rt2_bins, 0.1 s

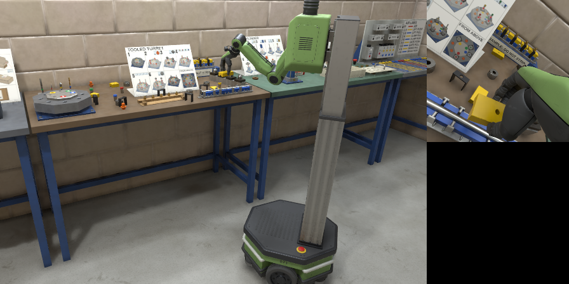R 525 -342 1001, 1 -1 -100, 73 -69 2, 35, tips 14 22 124, 23 70 125, 6 73 125, -10 43 56. Base. Camera -84 1658 1472, 29 -86 -41, -94 -33 3

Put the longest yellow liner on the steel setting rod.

0 128 128 122 131 123 123 202 128 128 128 128 128 128 128 128 128 128 128 128 128 128 128
